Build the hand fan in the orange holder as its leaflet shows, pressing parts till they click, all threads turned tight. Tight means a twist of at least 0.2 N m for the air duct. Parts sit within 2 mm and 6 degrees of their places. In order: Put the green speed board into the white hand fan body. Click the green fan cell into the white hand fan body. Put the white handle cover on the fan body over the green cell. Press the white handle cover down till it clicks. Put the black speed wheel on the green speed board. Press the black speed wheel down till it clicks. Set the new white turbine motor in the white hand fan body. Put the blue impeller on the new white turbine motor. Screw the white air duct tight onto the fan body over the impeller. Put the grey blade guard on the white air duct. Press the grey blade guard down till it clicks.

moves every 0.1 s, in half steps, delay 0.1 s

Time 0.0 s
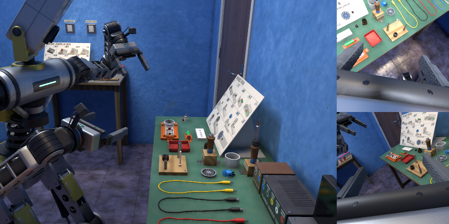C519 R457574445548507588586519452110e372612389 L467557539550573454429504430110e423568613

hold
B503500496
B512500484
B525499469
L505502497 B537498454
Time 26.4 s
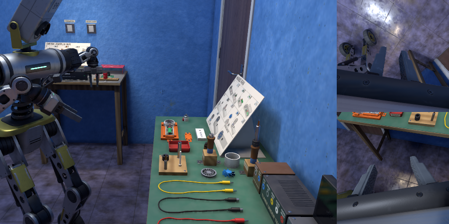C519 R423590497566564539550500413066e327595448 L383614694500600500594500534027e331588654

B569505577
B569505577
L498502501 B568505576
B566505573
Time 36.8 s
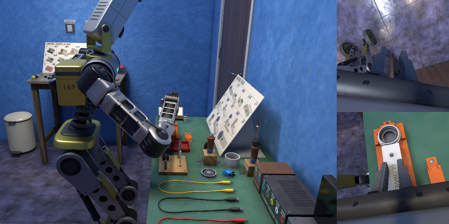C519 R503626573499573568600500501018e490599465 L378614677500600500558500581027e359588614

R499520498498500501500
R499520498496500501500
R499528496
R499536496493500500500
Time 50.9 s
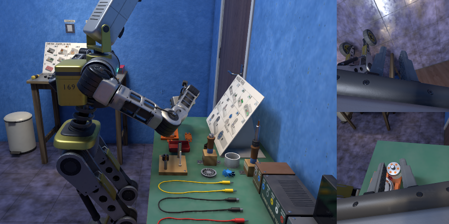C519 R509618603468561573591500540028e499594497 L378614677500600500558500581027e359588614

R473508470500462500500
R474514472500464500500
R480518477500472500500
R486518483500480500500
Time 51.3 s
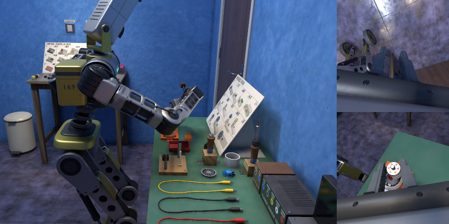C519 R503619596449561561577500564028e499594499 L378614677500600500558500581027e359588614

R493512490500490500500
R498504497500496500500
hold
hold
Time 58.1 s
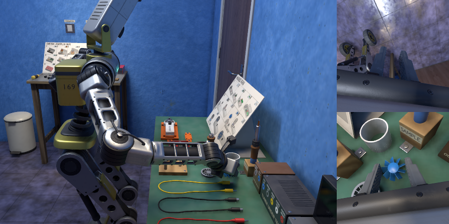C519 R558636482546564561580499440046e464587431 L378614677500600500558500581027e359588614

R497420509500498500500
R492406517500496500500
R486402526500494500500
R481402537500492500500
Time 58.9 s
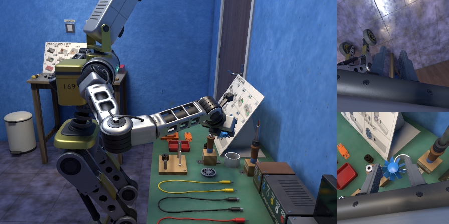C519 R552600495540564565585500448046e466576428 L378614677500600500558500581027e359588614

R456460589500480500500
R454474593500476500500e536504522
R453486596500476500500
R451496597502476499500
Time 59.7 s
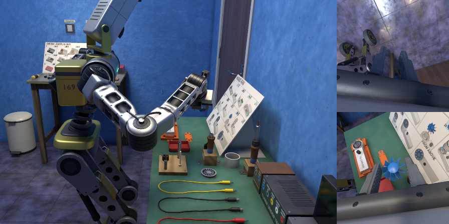C519 R532592536516565575598500479046e482580440 L378614677500600500558500581027e359588614

R454528590500478500500
R454532590500478500500
R454538590500478500500
R455542588500478500500
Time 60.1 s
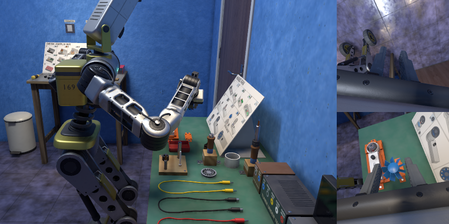C519 R523597554505565576600499494046e491586453 L378614677500600500558500581027e359588614

R455544585500480500500
R457546584500480500500
R457550584502480499500
R458552581502480499500
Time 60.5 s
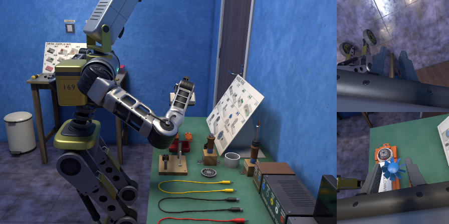C519 R512607575491565575599500512046e496592468 L378614677500600500558500581027e359588614

R460554574500482500500
R470546560500486500500
R480534542500490500500
R487518520500494500500
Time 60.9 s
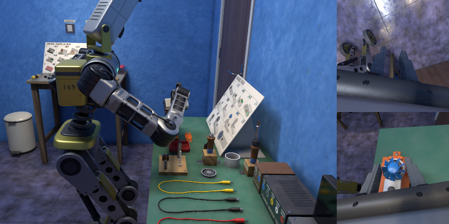C519 R504619592481565574597499525046e496597483 L378614677500600500558500581027e359588614

R496506505
hold
hold
R500504500
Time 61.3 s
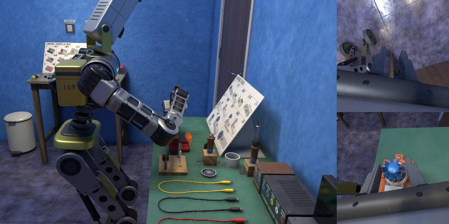C519 R503621594479565573596499528046e496598485 L378614677500600500558500581027e359588614

R500510500501502502500
R500514500
R502514499
R502514499
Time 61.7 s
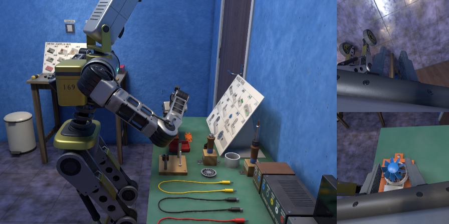C519 R503623594479564574596500527046e495599485 L378614677500600500558500581027e359588614

R500512500498500501500
R500508500
hold
hold
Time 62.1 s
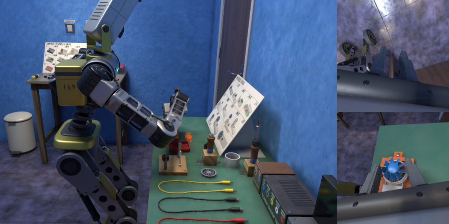C519 R503625594479564574596500527046e495600485 L377614677500600500558500581027e359588614

R499504498499500498511
hold
hold
hold
R501488502
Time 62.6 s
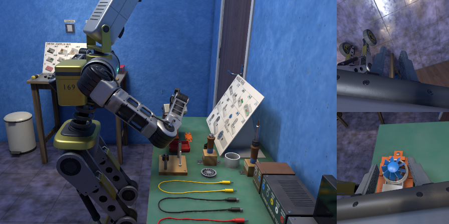C519 R503625594480565573596499527057e495600485 L378614677500600500558500581027e359588614

R501470502501500502500
R509460482497500499500
R528460448488500496500
R542460422482500495515
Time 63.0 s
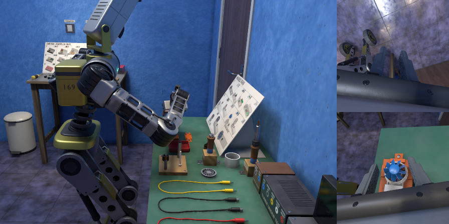C519 R503620593480565573596500527057e497598484 L377614677500600500558500581027e359588614

R545460412481500496500
R545462412481500496500
R545462412479500494500
R547464411479500494500
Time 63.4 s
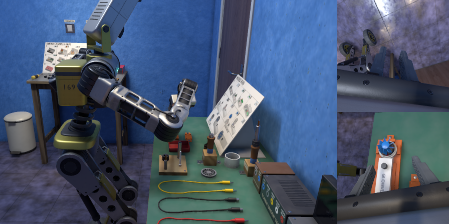C519 R513611575482575563596500527072e500588474 L378614677500600500558500581027e359588614

R549464410479500494500
R550466409479500494500
R550468409479500494500
R551472411478500496500
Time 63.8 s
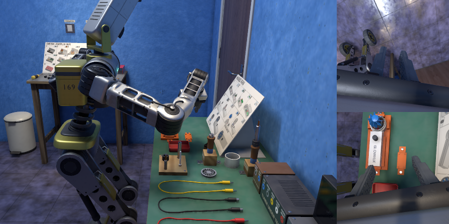C519 R523603555486585551596500527072e501578465 L378614677500600500558500581027e359588614

R553474410478500496500
R556476410477500494500
R557480409477500494500
R561486411476500492500
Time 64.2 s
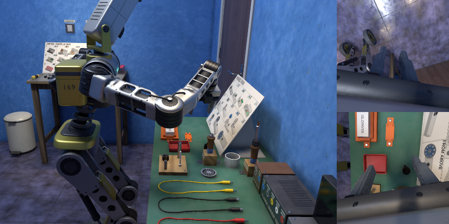C519 R535597534490593536596500526072e500569459 L378614677500600500558500581027e359588614

R564492412474500493500
R565500416473502492500
R565508424473502492500
R561518436474500493500
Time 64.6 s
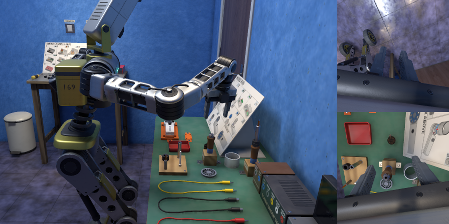C519 R549595515495598518597500526072e501563458 L378614677500600500558500581027e359588614

R555528445476500492500
R545540456481500493500
R532550469
R519556482
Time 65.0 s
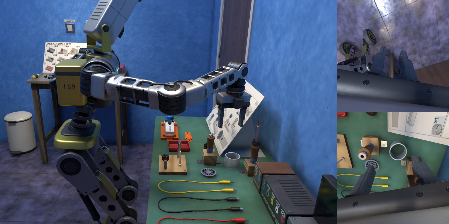C519 R561601502499600501597500526072e503561462 L378614677500600500558500581027e359588614

R511556491
R506552494
R502548496
R500546500
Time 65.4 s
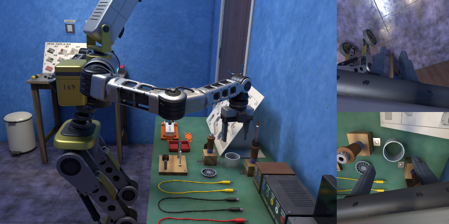C519 R564613499500600500597500526072e502565462 L378614677500600500558500581027e359588614

R500542500
R500538500
R501534502
R499526503
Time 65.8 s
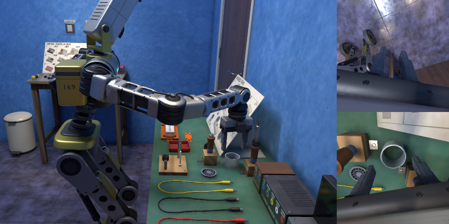C519 R564622499500600500597500526072e502569462 L378614677500600500558500581027e359588614

hold
hold
R500500500
hold
R500510500
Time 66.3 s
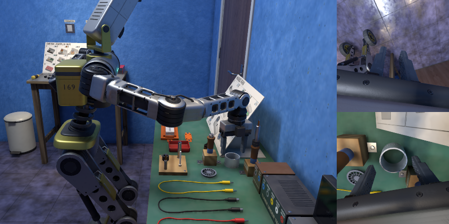C519 R564626499500600500597500526072e502571462 L378614677500600500558500581027e359588614

R500524500
R501530502
R501526502
R502516499499500498500
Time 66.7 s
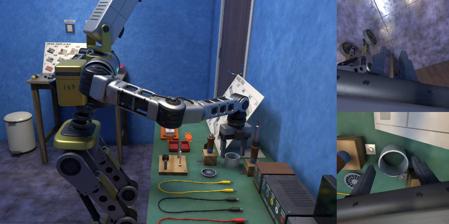C519 R564630500500600500597500526072e502573463 L378614677500600500558500581027e359588614

R502508499
R500504500500500500480
hold
R500502500
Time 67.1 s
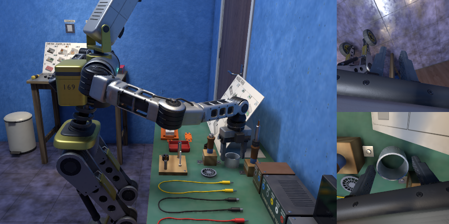C519 R564632500500600500597500526061e501574463 L378614677500600500558500581027e359588614

hold
hold
R500502500500500500494
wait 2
R499484498
R499464498
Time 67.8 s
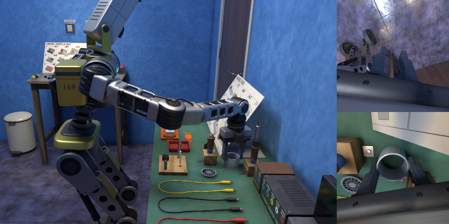C519 R564633500500600500597500526057e502574464 L377614677500600500558500581027e359588614

R500450500
R499446503
R499440503
R498434501
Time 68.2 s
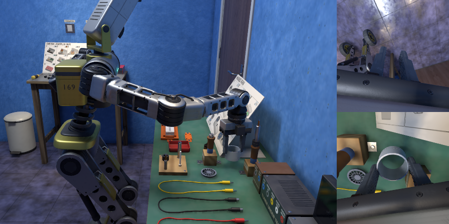C519 R564623500500600500597500526057e502570462 L378614677500600500558500581027e359588614

R498428504
R495422511
R487414520
R478414532500498500500
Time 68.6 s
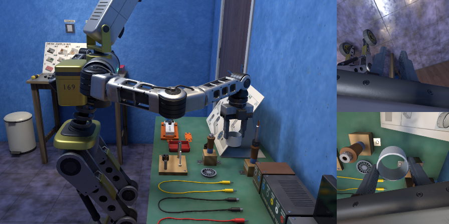C519 R563607501500600500597500526057e503563462 L378614677500600500558500581027e359588614

R464428548500490500500e504464507
R452448561500480500500e501456504
R446472567498472501500e503462508
R444488571499466503500e507482517
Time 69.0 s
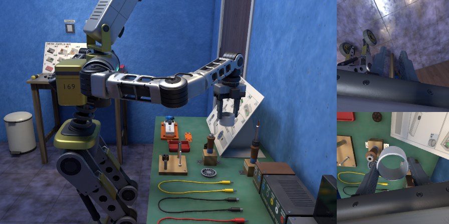C519 R556592511501600500594499533057e504554463 L378614677500600500558500581027e359588614

R444500575501462502500e507494522
R444506578501462502500e509490528
R442510582500462500500e510486534
R441516585500462500500e511492538
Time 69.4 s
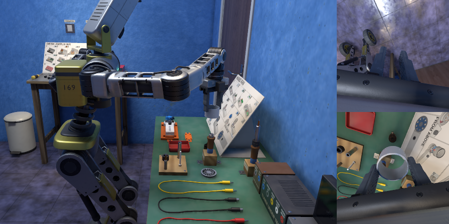C519 R543591527500600499582500558057e505551468 L378614677500600500558500581027e359588614

R444522585501462502500e514508551
R444524585501462502500e514512558
R443530588500462500500
R445532587500462500500
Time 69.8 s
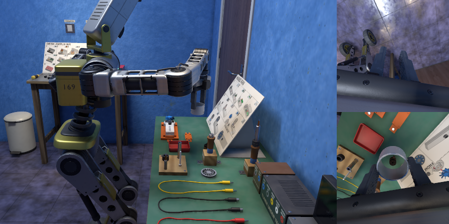C519 R531595546500600499562501579057e508551479 L378614677500600500558500581027e359588614

R447534586500464500500
R449534586503464501500
R449534586501462502500
R452536583500462500500
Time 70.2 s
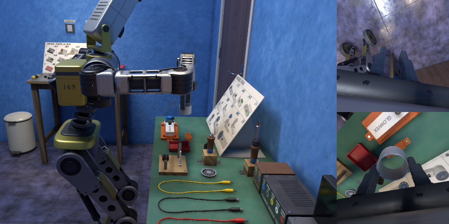C519 R519602565500600499537501593057e510554494 L378614677500600500558500581027e359588614

R453536581500462500500
R455536580502462499500
R457536576502462499500
R462532569500458500500
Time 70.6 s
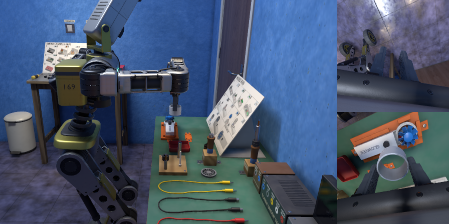C519 R508610583500600499508501600057e507558512 L378614677500600500558500581027e359588614

R477520542500438500500
R493508514501416502500
R502502499501406502500
R501502497500404500500
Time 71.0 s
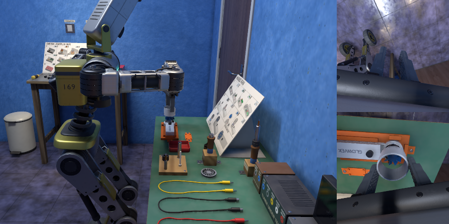C519 R503615593500600499462501592057e504560521 L377614677500600500558500581027e359588614

R499502498500402500500
R500502500498406501500
R502502499500424500500
R500502500500444500500
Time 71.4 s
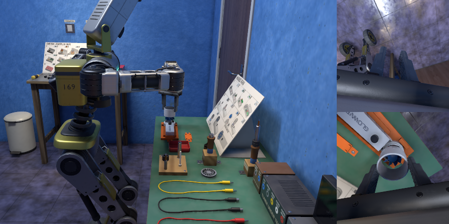C519 R503616593500600499410501544057e504559521 L377614677500600500558500581027e359588614

R500500500500470500500
hold
hold
R500516500
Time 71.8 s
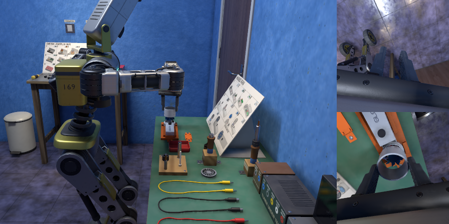C519 R503616593500600499402501519057e504559521 L378614677500600500558500581027e359588614

R498530501503500501500
R498532501
R500526500500500500500
R500520500
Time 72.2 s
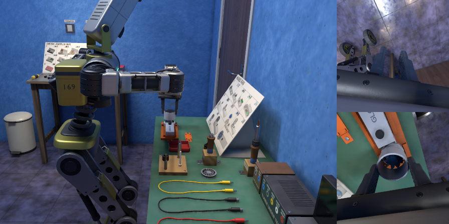C519 R503620593500600500402500519057e504562521 L378614677500600500558500581027e359588614

R500514500
R500510500
R500508500500506500500
R500504500500544500500
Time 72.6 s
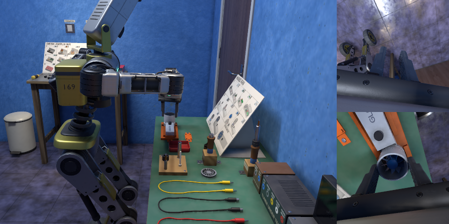C519 R503624593500600500402500519057e504563521 L378614677500600500558500581027e359588614

R502504499500582500500
R502504499500600500500
R502504499500604500500e499514498
R502504499501606502500
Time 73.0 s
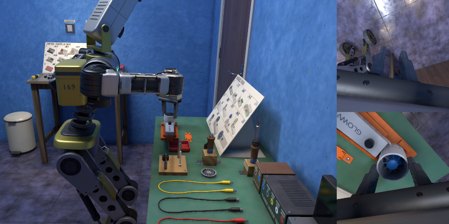C519 R503625593501600500423500564057e504564521 L377614677500600500558500581027e359588614

R500504500501606502500
R500504500500604500500
R500504500502604499500
R500504500503606501500
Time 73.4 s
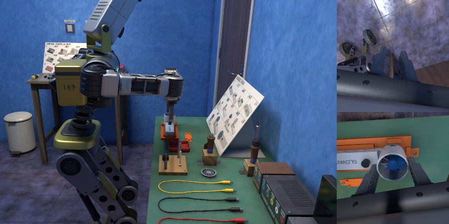C519 R503625593500600500491500600057e503566521 L377614677500600500558500581027e359588614

R499504498503606501500
R499504498502604499500
R500504500502604499500
R500504500503604501500
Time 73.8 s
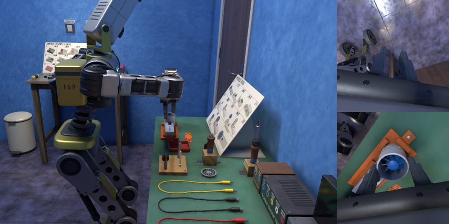C519 R503625593500600500564500577057e503567521 L377614677500600500558500581027e359588614

R500504500503606501500e499516498
R500504500502606499500
R500504500500604500500
R500504500500604500500
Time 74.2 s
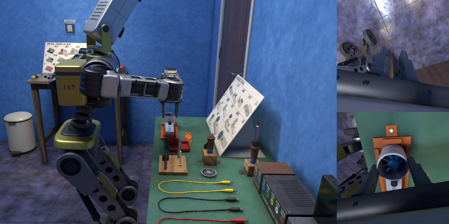C519 R503625593500600500600500509057e503569520 L377614677500600500558500581027e359588614

R500504500500604500500
R500504500500604500500e496520501
R500504500500606500500
R500504500500606500500
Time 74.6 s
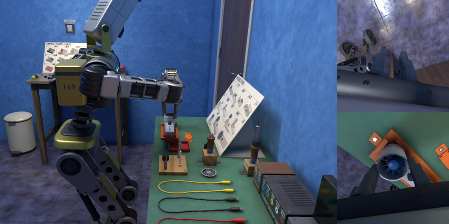C519 R503625593500600500578500437057e502572520 L377614677500600500558500581027e359588614

R500504500500604500500
R500504500500604500500
R500504500500606500500
R500504500500606500500
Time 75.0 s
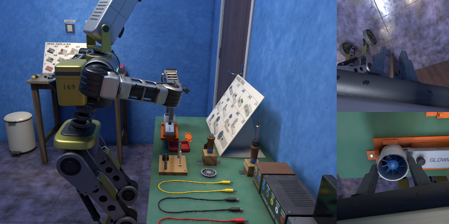C519 R503625593500600500511500401057e502575521 L377614677500600500558500581027e359588614

R500504500500604500500
R500504500500604500500
R500504500500602500500
R500504500500592500500e491522504
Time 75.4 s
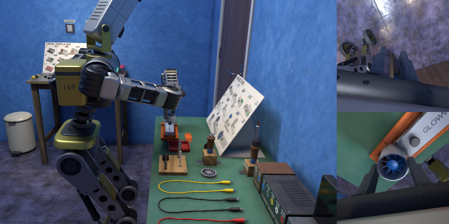C519 R503625593500600500437500422057e501577521 L377614677500600500558500581027e359588614

R500504500500576500500
R500504500500544500500
R500504500500516500500
hold
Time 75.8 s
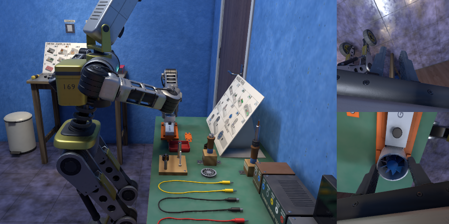C519 R503625593500600500406500465057e499581522 L377614677500600500558500581027e359588614

hold
R500504500500500500511
hold
hold
